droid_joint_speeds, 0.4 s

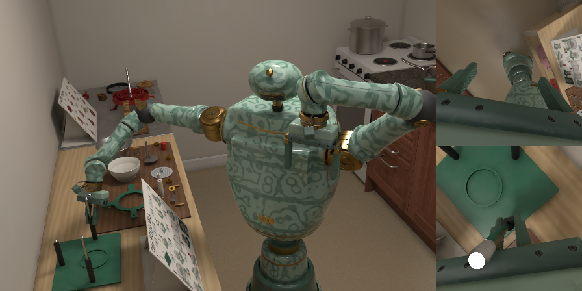R joints 75 94 -103 81 -76 43 -50, 373 -629 101, 42 9 -91, 20 -98 0, 19. L joints 163 44 -119 102 -88 125 -173, 356 232 545, 7 0 -100, 0 -100 0, 110. Torso joints 386. Base. Camera 1330 596 1168, -74 -48 -47, -52 85 -6

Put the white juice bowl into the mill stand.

[-0.02, -0.01, -0.03, 0.00, 0.06, -0.08, -0.01, 0.59, 0.00, 0.00, 0.00, 0.00, 0.00, 0.00, 0.00, 0.00, 0.000, 0.000, 0.000, 0.000]
